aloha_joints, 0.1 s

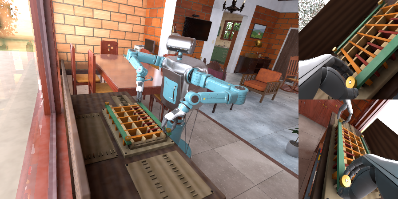R joints 112 22 -107 116 63 -47 50, 448 33 69, 0 -1 -100, 55 84 -1, 33, tips 15 23 124, 24 71 125, 6 71 125. L joints 102 99 -96 121 73 -50 24, 449 446 71, -1 0 -100, -100 7 1, 33, tips 14 -23 124, 24 -71 125, 6 -71 126. Torso joints 206. Base. Camera 972 1068 586, -47 -79 -40, -88 46 13
[1.783, 1.730, -1.683, 2.104, 1.267, -0.865, 0.412, 0.35, 0.014, -0.023, 0.124, 0.024, -0.071, 0.125, 0.006, -0.071, 0.126, 1.951, 0.392, -1.860, 2.030, 1.108, -0.827, 0.869, 0.34, 0.015, 0.023, 0.124, 0.024, 0.071, 0.125, 0.006, 0.071, 0.125, 0.206, 0.000, 0.000, 0.000]

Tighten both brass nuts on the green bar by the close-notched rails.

[1.764, 1.698, -1.674, 2.199, 0.990, -1.022, 0.923, 0.35, 0.015, -0.023, 0.124, 0.024, -0.071, 0.125, 0.006, -0.071, 0.126, 1.960, 0.411, -1.881, 1.924, 1.464, -0.663, 0.274, 0.35, 0.015, 0.023, 0.124, 0.024, 0.071, 0.125, 0.006, 0.071, 0.125, 0.206, 0.000, 0.000, 0.000]
